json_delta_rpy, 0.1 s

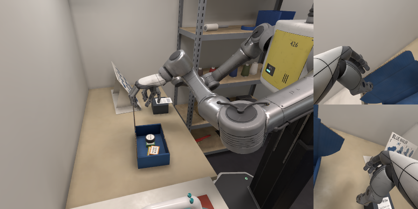R 673 -241 171, 0 0 -100, 92 -38 0, 70, tips 12 8 134, 25 94 136, 7 94 135, -11 94 132. L 712 53 325, 24 4 -97, -96 -15 -25, 33, tips 15 -26 134, 25 -75 136, 7 -76 135, -12 -76 131. Base. Camera 652 696 700, -1 -86 -51, -100 1 0

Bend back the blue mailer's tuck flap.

{"left": {"position": {"x": -0.1, "y": -0.3, "z": 0.1}}}
